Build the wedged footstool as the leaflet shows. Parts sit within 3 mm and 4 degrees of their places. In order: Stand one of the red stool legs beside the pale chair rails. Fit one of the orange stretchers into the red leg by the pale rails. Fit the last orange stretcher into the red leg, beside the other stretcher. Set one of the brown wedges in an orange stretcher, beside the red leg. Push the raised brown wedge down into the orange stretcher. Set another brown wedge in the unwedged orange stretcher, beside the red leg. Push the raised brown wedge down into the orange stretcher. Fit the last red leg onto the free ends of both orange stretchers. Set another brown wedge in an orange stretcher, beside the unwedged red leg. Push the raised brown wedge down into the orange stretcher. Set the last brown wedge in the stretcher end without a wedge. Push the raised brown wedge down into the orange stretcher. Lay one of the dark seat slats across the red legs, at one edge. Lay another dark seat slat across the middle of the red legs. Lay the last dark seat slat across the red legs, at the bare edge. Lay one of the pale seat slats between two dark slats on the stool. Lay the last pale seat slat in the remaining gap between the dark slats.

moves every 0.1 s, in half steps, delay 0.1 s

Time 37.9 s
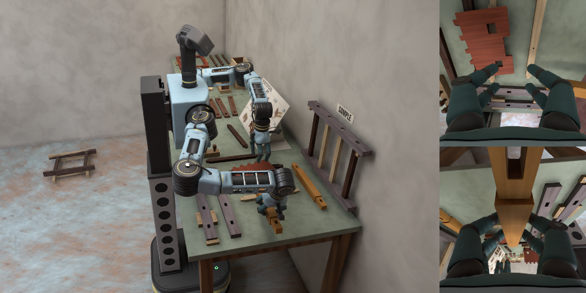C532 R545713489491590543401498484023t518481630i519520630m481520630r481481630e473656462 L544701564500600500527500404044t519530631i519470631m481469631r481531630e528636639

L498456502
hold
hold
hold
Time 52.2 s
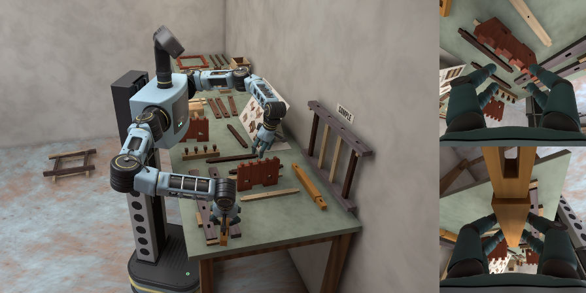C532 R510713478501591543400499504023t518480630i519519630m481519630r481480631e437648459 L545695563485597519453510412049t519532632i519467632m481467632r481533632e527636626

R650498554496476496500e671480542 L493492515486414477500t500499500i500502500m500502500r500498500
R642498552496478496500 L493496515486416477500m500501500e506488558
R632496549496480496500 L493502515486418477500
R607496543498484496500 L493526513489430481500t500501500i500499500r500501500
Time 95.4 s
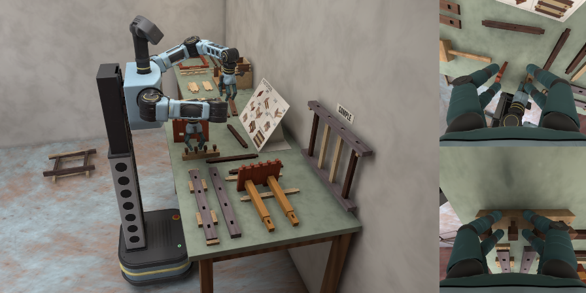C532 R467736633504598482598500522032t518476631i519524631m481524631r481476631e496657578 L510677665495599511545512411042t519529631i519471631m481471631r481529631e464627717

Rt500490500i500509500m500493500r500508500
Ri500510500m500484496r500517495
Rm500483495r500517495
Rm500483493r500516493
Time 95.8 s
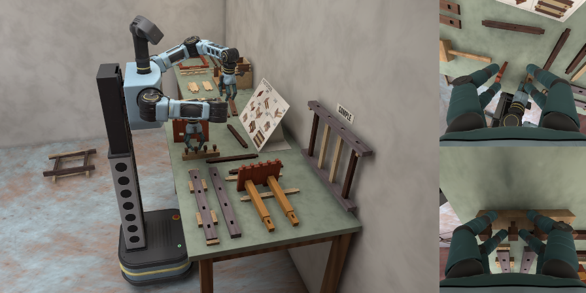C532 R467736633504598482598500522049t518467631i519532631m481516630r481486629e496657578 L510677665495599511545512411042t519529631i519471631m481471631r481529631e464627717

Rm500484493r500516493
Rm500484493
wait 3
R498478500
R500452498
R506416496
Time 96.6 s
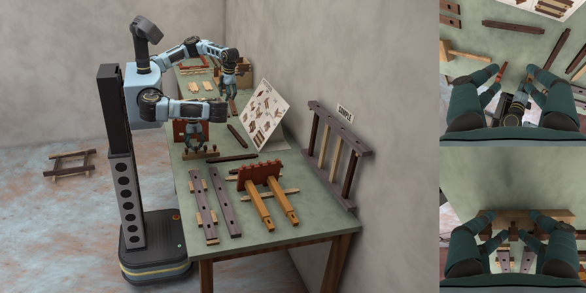C532 R467733633504598482598500522051t518466631i519533631m481515630r481486629e496656577 L510677665494599511545512411042t519529631i519471631m481471631r481529631e464627717

R517394487
R552400466500498500500
R588418442
R617442424
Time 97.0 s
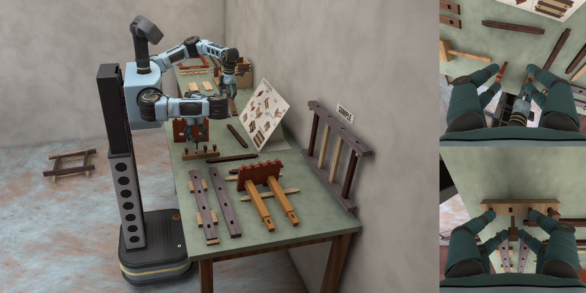C532 R472720631504598483597500522051t518466631i519533631m481515630r481486629e497648569 L509677665495599511545512411042t519529631i519471631m481471631r481529631e464627717

R632456415500498500500
R638464410500496500500
R640466410
R642466410500496500500
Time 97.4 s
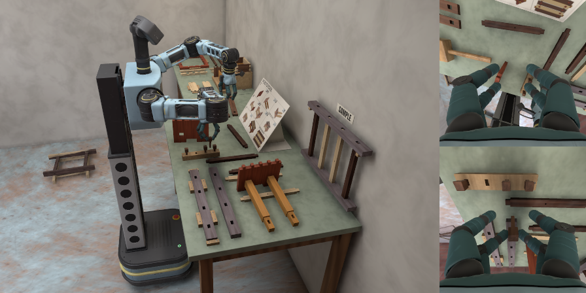C532 R494712617504599484597500524051t518466631i519533631m481515630r481486629e494644551 L510677665495599511545512411042t519529631i519471631m481471631r481529631e464627717

R642468410
R642468410500496498500
R642468408500496498500
R642468408
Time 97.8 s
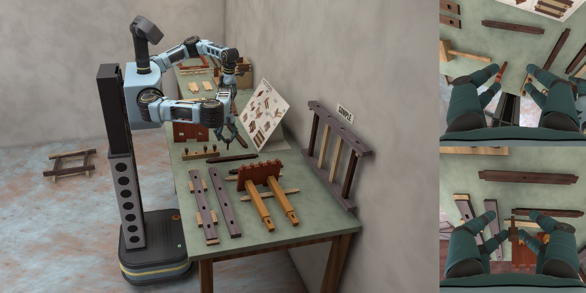C532 R514708605504599484597500526051t518466631i519533631m481515630r481486629e490643540 L510677665495599511545512411042t519529631i519471631m481471631r481529631e464627717

R642468408502496498500
R642468410
R642472410
R632496409500498498500
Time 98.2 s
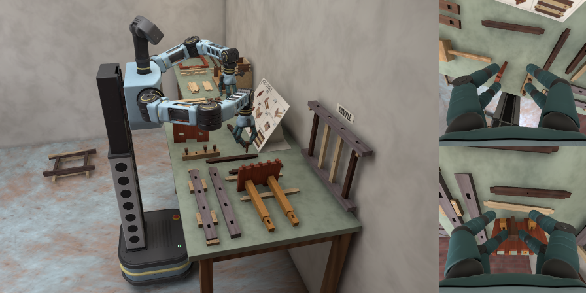C532 R536703591504599486596500527051t518466631i519533631m481515630r481486629e489642537 L510677664495599511545512411042t519529631i519471631m481471631r481529631e464627717

R616526410
R583562424
R550584442498498498500e507528514
R522584466e505532508
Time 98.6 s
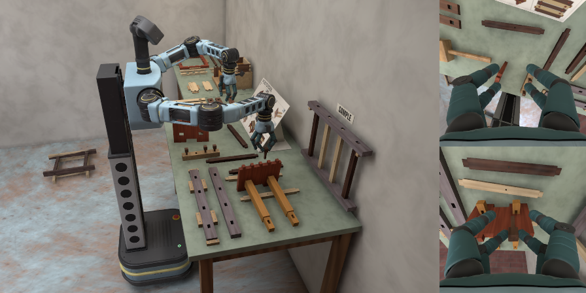C532 R553707578503599486596501528051t518466631i519534631m481515630r481486629e490646540 L510677664495599511545512411042t519529631i519471631m481471631r481529631e464627717

R507572483e503524510
R500546494
R498524498
hold
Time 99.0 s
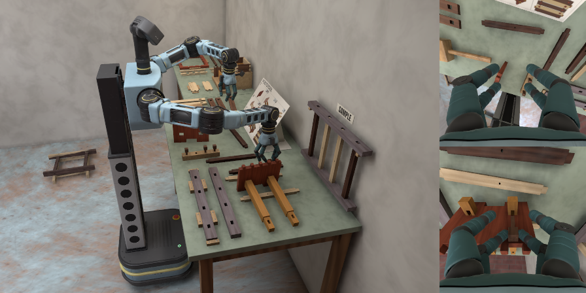C532 R555718575504599485596500528051t518466631i519534631m481515630r481486629e491648540 L510677664495599511545512411042t519529631i519471631m481471631r481529631e464627717

R498502500
hold
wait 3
R496498502
hold
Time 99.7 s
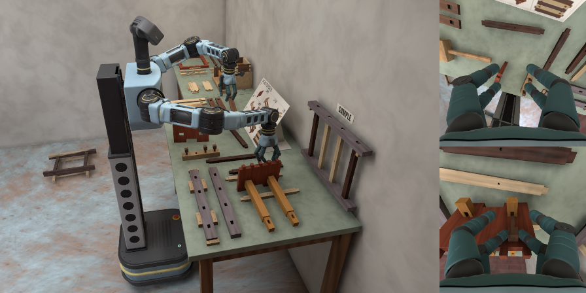C532 R555719575504599485596500528051t518466631i519533631m481515630r481486629e491649540 L510677664494599511545512411042t519529631i519471631m481471631r481529631e464627717

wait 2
R496502502504500498500
R494506502506498498500
R492510505
R492514503
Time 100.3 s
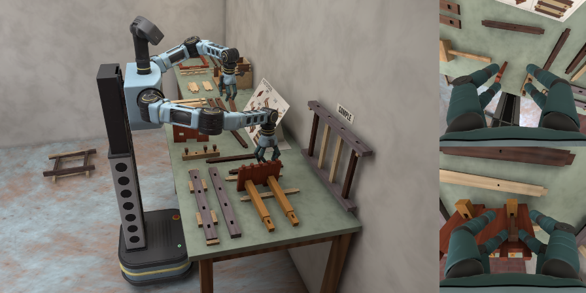C532 R555720576505599488596499529051t518466631i519534631m481515630r481486629e490649539 L510677664494599511545512411042t519529631i519471631m481471631r481529631e464627717

R494518502
R496522502
hold
R498508500
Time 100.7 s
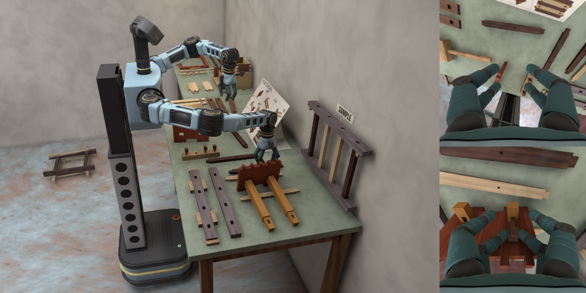C532 R554723576505599488596499529051t518466631i519533631m481515630r481486629e490650539 L510677664494599511545512411042t519529631i519471631m481471631r481529631e464627717

R498502500
hold
hold
R498500500t500505500i500495500m500503501r500496502
R498502500
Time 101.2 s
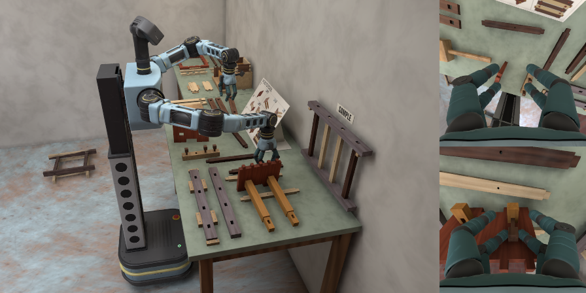C532 R554723576505599488596499529051t518466631i519533631m481515630r481486629e490650539 L510677664494599511545512411042t519529631i519471631m481471631r481529631e464627717

R498500500t500505500i500495499
R496496500t500505500i500495500
R496484502502500500500t500504500i500496500m500508501r500492500
R498472502506502502500t500503500i500497500
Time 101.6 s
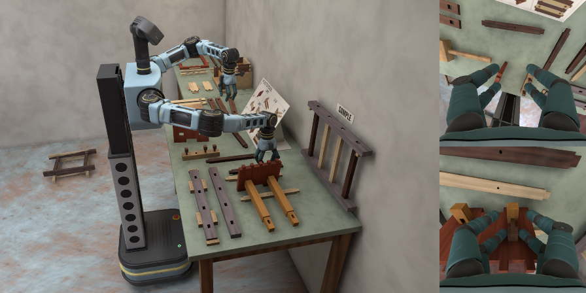C532 R554723576505599488596498529037t518473631i519527631m481519631r481481631e490650539 L510677664494599511545512411042t519529631i519471631m481471631r481529631e464627717

R498464502506502504500m500506500
R498462500506502506500
R498472500
R498482500504500502500
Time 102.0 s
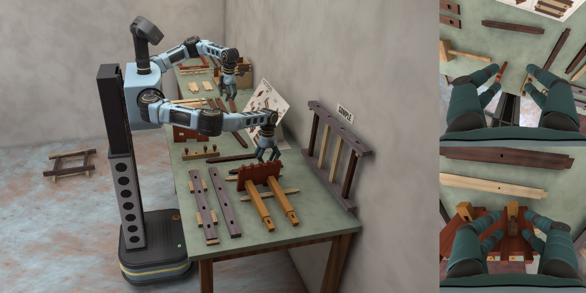C532 R554718576503600491596499528035t518475631i519526631m481525631r481475631e490649539 L510677664494599511545512411042t519529631i519471631m481471631r481529631e464627717

hold
hold
R496498502500500500500
hold
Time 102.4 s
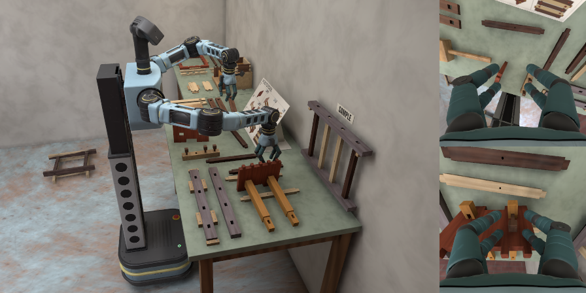C532 R554717576503600492596499528035t518475631i519526631m481525631r481475631e490649538 L510677664494599511545512411042t519529631i519471631m481471631r481529631e464627717

Rm500492500r500508500
Rm500492502r500508502
Rm500492501r500508501
Rm500491500r500509500
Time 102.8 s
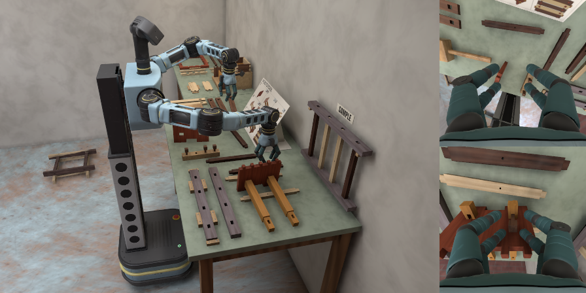C532 R554717576503600492596500528035t518475631i519526631m481518632r481482632e490649538 L510677664494599511545512411042t519529631i519471631m481471631r481529631e464627717

Rm500490499r500510499
hold
R498498500
hold
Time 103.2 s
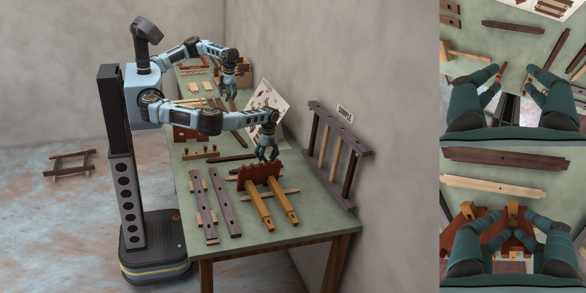C532 R554717576503600492596500528035t518475631i519526631m481509631r481491631e490649538 L510677664494599511545512411042t519529631i519471631m481471631r481529631e464627717

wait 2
R498510500
R498522500
R498532502
R498536502
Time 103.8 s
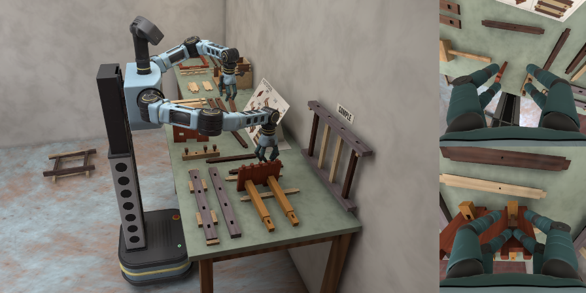C532 R554719576503600492596500528035t518475631i519526631m481508631r481493631e490649539 L509677664495599511545512411042t519529631i519471631m481471631r481529631e464627717

R498542500r500498501
R500544500m500498499r500495503
R500536498r500494504
Rm500497499r500494504
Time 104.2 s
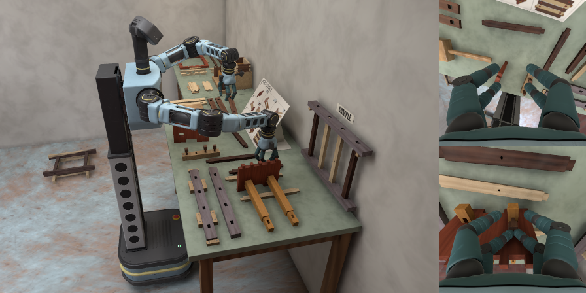C532 R554723576503600492596500528035t518475631i519526631m481509631r481494629e490651540 L509677665495599511545512411042t519529631i519471631m481471631r481529631e464628717

hold
Rm500496499r500493504
hold
hold
R500518498
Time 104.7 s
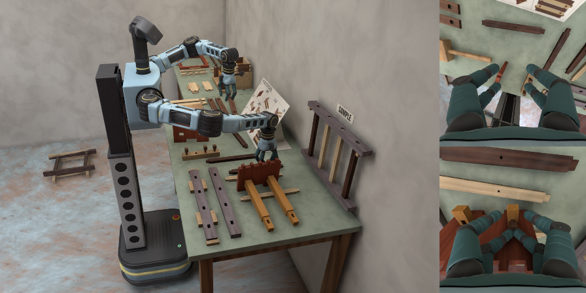C532 R554724576503600491596500528035t518475631i519526631m481508631r481494630e490652540 L509677665495599511545512411042t519529631i519471631m481471631r481529631e464628717

R500520498
R500522498
hold
Rm500500499r500497502
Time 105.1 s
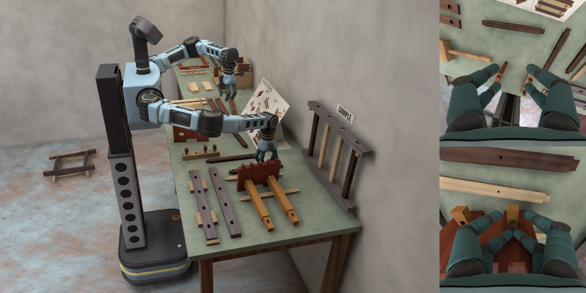C532 R554725577503600491596500528035t518475631i519526631m481508631r481494630e491652540 L509677665495599511545512411042t519529631i519471631m481471631r481529631e464628717

Rm500500499r500496503
Rm500500499r500494503
Rm500499500
Rm500499500r500494504
hold
R500508498t500501500i500498500m500513500r500481501
R498490498m500515500r500477500
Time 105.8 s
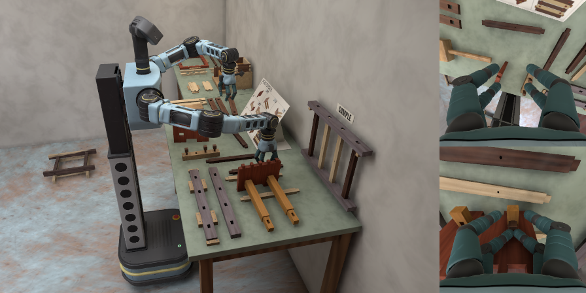C532 R555725577503600492596500528033t518475631i519525631m481514631r481491629e491652540 L509677665495599511545512411042t519529631i519471631m481471631r481529631e464628717

R496466502i500499500r500474500
R491424515m500507500r500481501
R484388529r500497501
R469374542r500504501
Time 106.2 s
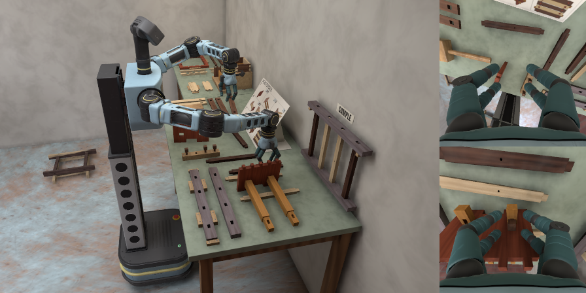C532 R554717578503600492596499528032t518476631i519524631m481523631r481470630e490649539 L510677664494599511545513411042t519529631i519471631m481471631r481529631e464627717

R448378554498502500500r500506501
R416416564
R387456570496502500500
R365492572496502500500e489484483
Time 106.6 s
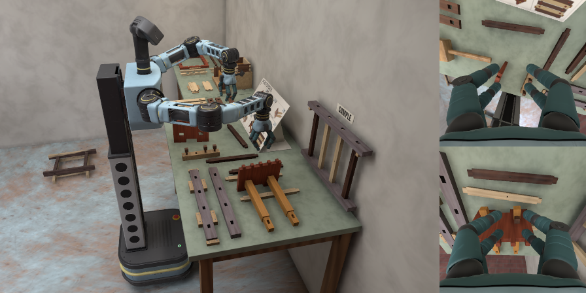C532 R544702587503600491596499528032t518476631i519524631m481524631r481475631e488643537 L510677665494599511545512411042t519529631i519471631m481471631r481529631e464627717

R355512572496502500500
R351520573496504500500
R349524573496504500500
R349524573496504500500
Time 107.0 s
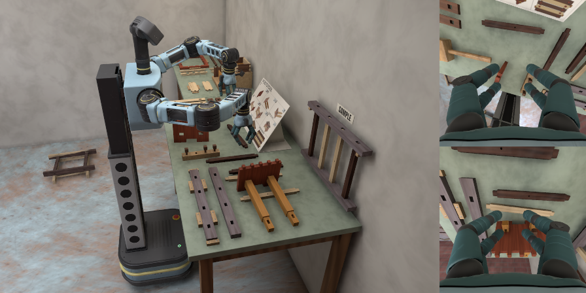C532 R522704598505599489596499526032t518476631i519524631m481524631r481476631e487642535 L509677664494599511545512411042t519529631i519471631m481471631r481529631e464628717

R349524573496502502500
R349524573496502502500
R349526573496504502500
R349526573496504502500e532504586
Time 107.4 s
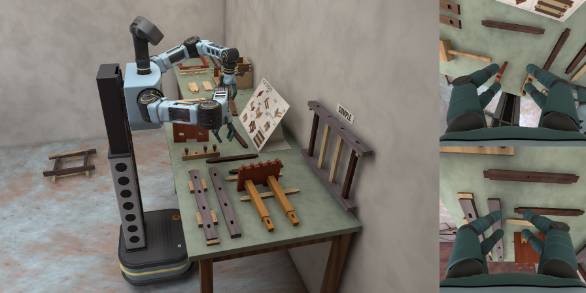C532 R499708609505599486597499525032t518476631i519524631m481524631r481476631e491642542 L510677664494599511545513411042t519529631i519471631m481471631r481529631e464628717

R349526573496504500500
R349524573496502500500
R349524573496502500500
R353528570496502502500
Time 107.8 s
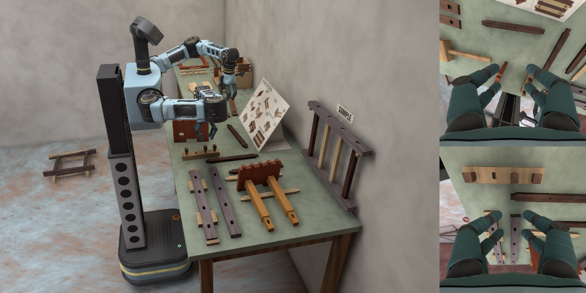C532 R477712620505598483597499524032t518476631i519524631m481524631r481476631e496643558 L510677665494599511545513411042t519529631i519471631m481471631r481529631e464628717

R360536566496504502500
R384554554
R413570540
R446574524
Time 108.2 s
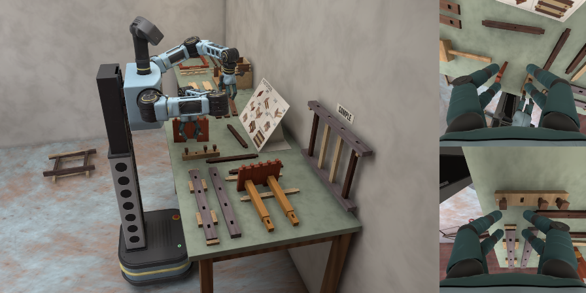C532 R459719629505598481597500522032t518476631i519524631m481524631r481476631e496648578 L509677665494599511545512411042t519529631i519471631m481471631r481529631e464628717

R471568512
R486546505
hold
hold
